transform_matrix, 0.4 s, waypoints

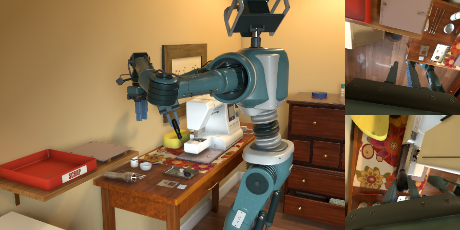R 508 -186 946, -27 -18 -95, -83 -45 32, 25. L 357 329 1098, 0 0 -100, -1 -100 0, 23. Base. Camera -393 1389 1382, 49 -85 -21, -87 -50 -2
right matrix: 0.485 -0.833 -0.267 0.508 -0.874 -0.452 -0.176 -0.186 0.026 0.318 -0.948 0.946; gripper: 0.025
left matrix: 1.000 -0.006 0.003 0.357 -0.006 -1.000 0.002 0.329 0.003 -0.002 -1.000 1.098; gripper: 0.023
base: 0.000 0.000 0.000

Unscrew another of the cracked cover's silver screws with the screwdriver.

right matrix: -0.342 -0.900 -0.271 0.507 -0.901 0.396 -0.175 -0.186 0.265 0.185 -0.946 0.946; gripper: 0.000
left matrix: 1.000 -0.006 0.003 0.357 -0.006 -1.000 0.001 0.328 0.003 -0.001 -1.000 1.098
